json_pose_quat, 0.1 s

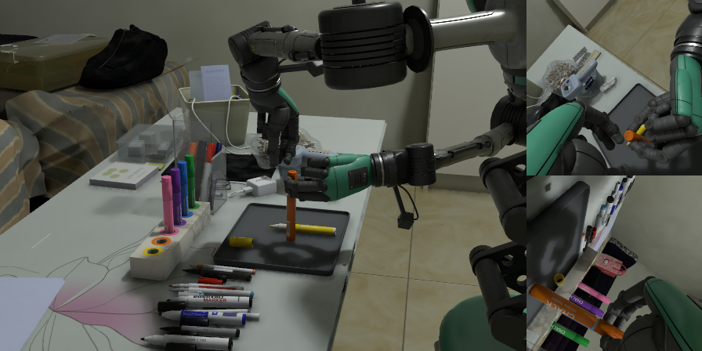R 517 -34 572, 89 -43 -14, 44 90 0, 12, tips 15 33 124, 24 60 126, 6 60 125, -10 43 56, -22 42 51. L 546 -23 623, 5 16 -99, 29 94 17, 24, tips 15 -27 125, 23 -66 125, 7 -66 126, -10 -40 66, -21 -39 59. Base. Camera 415 1120 1016, 13 -93 -35, -99 -14 0
{"right": {"position": [0.517, -0.034, 0.572], "rotation": [0.638, 0.170, 0.737, -0.145], "gripper": 0.012, "thumb": [0.015, 0.033, 0.124], "index": [0.024, 0.060, 0.126], "middle": [0.006, 0.060, 0.125], "ring": [-0.010, 0.043, 0.056], "little": [-0.022, 0.042, 0.051]}, "left": {"position": [0.546, -0.023, 0.623], "rotation": [0.014, 0.148, 0.985, 0.083], "gripper": 0.024, "thumb": [0.015, -0.027, 0.125], "index": [0.023, -0.066, 0.125], "middle": [0.007, -0.066, 0.126], "ring": [-0.010, -0.040, 0.066], "little": [-0.021, -0.039, 0.059]}, "base": [0.000, 0.000, 0.000]}

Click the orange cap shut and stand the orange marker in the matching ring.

{"right": {"position": [0.518, -0.034, 0.571], "rotation": [0.638, 0.169, 0.737, -0.145], "gripper": 0.000, "thumb": [0.017, 0.051, 0.118], "index": [0.022, 0.051, 0.123], "middle": [0.005, 0.053, 0.122]}, "left": {"position": [0.538, -0.022, 0.619], "index": [0.024, -0.065, 0.125], "middle": [0.006, -0.067, 0.126], "little": [-0.021, -0.039, 0.060]}}
